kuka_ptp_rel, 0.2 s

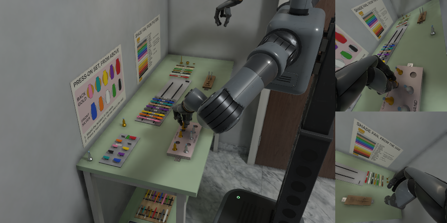R joints 77 132 -79 121 -84 50 -155, 437 -423 353, -1 0 -100, 97 -25 0, 22, tips 17 28 124, 25 66 125, 6 66 124, -13 40 66. L joints 24 78 -76 131 6 -33 64, 401 140 57, 0 -7 -100, -82 57 -4, 2, tips 16 -36 124, 24 -53 125, 6 -56 124, -14 -43 56. Torso joints 739. Base. Camera -5 1107 790, 38 -75 -54, -89 -45 0

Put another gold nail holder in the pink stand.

R: PTP_REL {A1 -0.01, A2 -0.08, A3 0.02, A4 -0.04, A5 -0.04, A6 0.02, A7 0.05}
R: GRIP(21.9)
L: PTP_REL {A1 -0.14, A2 -0.70, A3 -0.12, A4 -0.96, A5 -0.27, A6 0.11, A7 -0.25}
L: GRIP(0.0)
